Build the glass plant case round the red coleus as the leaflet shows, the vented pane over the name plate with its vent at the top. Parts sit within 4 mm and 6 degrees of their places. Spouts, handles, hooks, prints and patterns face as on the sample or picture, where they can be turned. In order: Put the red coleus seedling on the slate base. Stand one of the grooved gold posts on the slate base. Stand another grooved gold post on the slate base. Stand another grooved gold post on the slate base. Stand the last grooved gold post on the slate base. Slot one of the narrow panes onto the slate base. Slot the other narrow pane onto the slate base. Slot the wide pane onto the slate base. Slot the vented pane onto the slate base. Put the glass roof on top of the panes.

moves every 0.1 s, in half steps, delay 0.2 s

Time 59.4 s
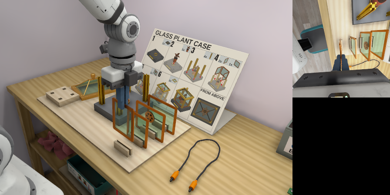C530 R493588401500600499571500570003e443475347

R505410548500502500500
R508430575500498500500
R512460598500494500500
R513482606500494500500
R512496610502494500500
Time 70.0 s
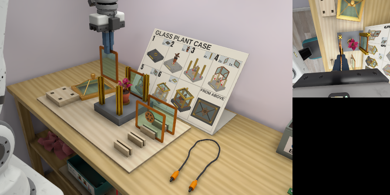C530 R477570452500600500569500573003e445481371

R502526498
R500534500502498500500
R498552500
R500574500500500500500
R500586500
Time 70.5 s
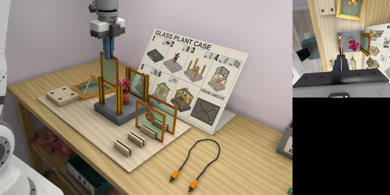C530 R477579451500600500568500573003e446482373

R500588500
R498576498
R500562500
R500542500
R500524500
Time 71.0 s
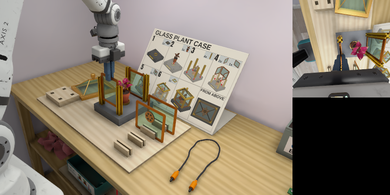C530 R477599451500600500568500573003e449487381

hold
hold
R500500500
hold
R500500500500500500519
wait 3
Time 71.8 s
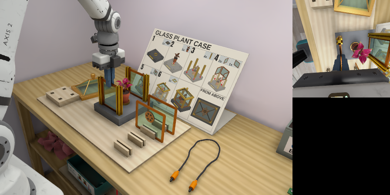C530 R477602452500600500568500573003e450488383

hold
hold
hold
hold
hold
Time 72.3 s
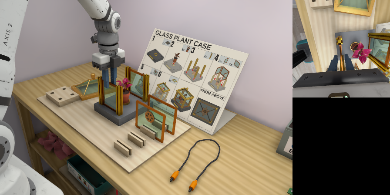C530 R477602452500600500568500573022e450488383

R500480498
R507462497
R535456488
R567468478500502500500
R591488468
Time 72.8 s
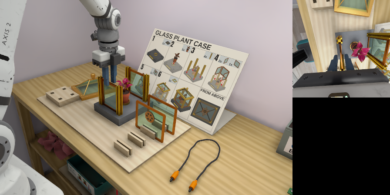C530 R478598451500600500568500573022e450486380

R600506466
R602514464
R602516466
R600516466
R598516468
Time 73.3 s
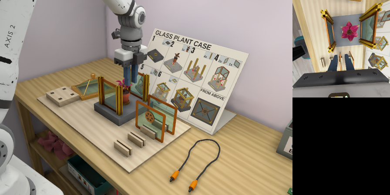C530 R502597443500600500569500572022e461489378

R585516469
R568516476
R541518485
R524516492
R509510496
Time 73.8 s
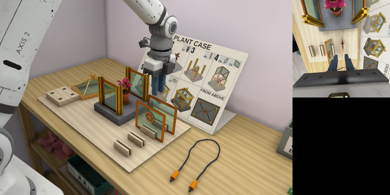C530 R524601436500600500569500572022e471493378

hold
hold
hold
hold
R500518500
R500536500
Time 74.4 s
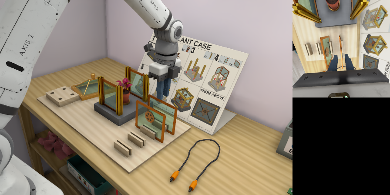C530 R525603435500600500569500572022e472494379

R500540500498500500500
R498528500
R498514500
hold
hold
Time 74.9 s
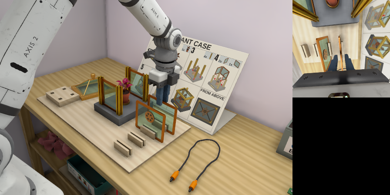C530 R525610435500600499569500573022e474497381

R500500500500500500478
hold
hold
hold
hold
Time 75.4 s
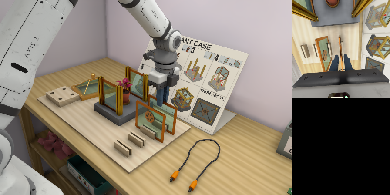C530 R525610435500600499569500573012e474497382

hold
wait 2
R500478500
R500456500
R500436500
R500430498500504500500
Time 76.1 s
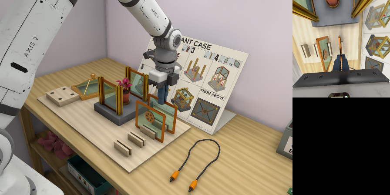C530 R525606436500600499569501573003e473495380

R500436500500516500500
R500446500500530500500
R500452500500536500500
R500450500500538500500
R500448500502540500500
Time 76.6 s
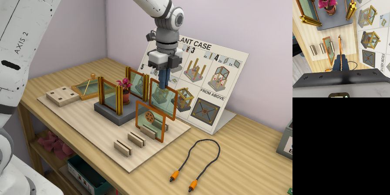C530 R525592435500600499580501559003e469491376

R500448502502540500500
R498452502500540500500
R493454503500540500500
R491456506500540500500
R488460508500540500500
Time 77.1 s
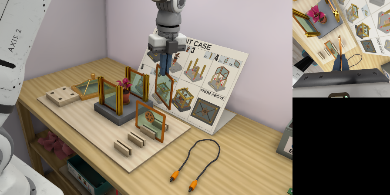C530 R525579436500600500596500527003e466488372

R486464512500540500500
R481466515500540500500
R476472518500540500500
R472476521500540500500
R467480526500540500500
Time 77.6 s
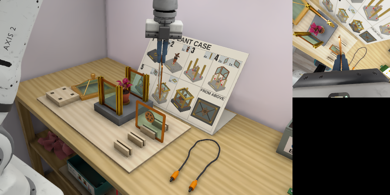C530 R521570439500600500600500491003e463486372

R462484529500540500500
R457490535500540500500
R452494538500540502500
R448498539500540502500
R450500539500538500500
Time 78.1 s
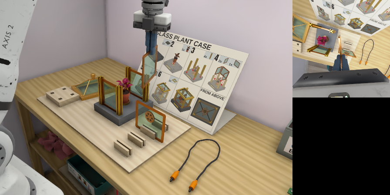C530 R510567447500600499590500457003e459486374

R454502536500534500500
R462506529502530500500
R474512520502520500500
R484514511500512500500
R493510505
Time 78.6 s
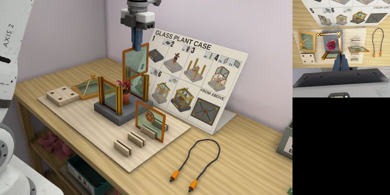C530 R500569455500600500574500433003e456487378

hold
hold
hold
hold
R500506500
R498516500
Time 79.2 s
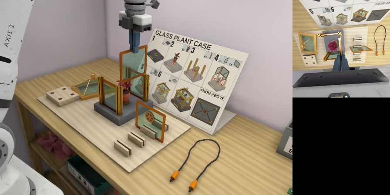C530 R499570456500600499573500432003e456487379

R498528500502498500500
R498536498
R500554498500500500500
R500574500
R500586500
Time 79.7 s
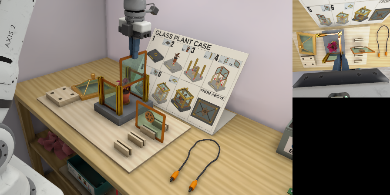C530 R499579456500600500573500432003e456488380

R500586498
R500574498
R500560500
R498538500
R498522500
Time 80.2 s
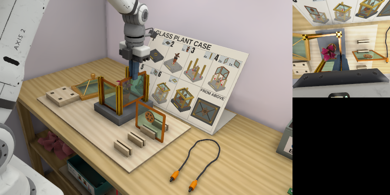C530 R499599456500600500573500432003e460493387

hold
hold
R500498498
hold
hold
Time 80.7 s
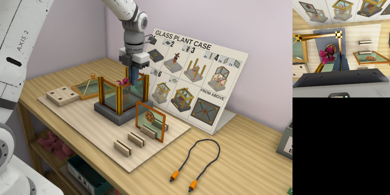C530 R499602456500600500573500432003e461494388

hold
R500500500500500500510
hold
hold
hold
hold
